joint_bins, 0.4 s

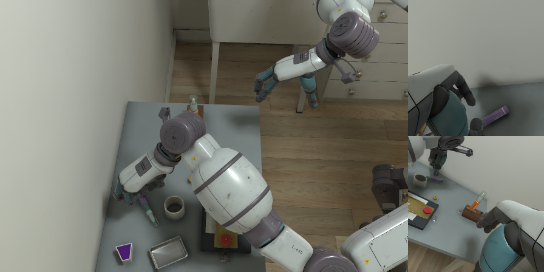R joints 144 27 -85 125 74 -97 97, 598 65 177, 0 0 -100, 100 0 0, 119, tips 21 -14 152, 30 130 154, 6 130 155. L joints 104 40 -49 84 33 -100 64, 924 360 57, 0 0 -100, -75 -66 0, 14, tips 24 -34 134, 26 -83 136, 8 -54 93. Torso joints 282. Base. Camera 661 850 1054, 12 -57 -81, -98 -20 0

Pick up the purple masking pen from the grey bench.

128 128 128 128 128 128 128 255 128 128 128 128 128 128 128 128 128 128 129 124 128 130 130 131 31 128 128 128 128 128 128 128 128 128 127 128 128 128
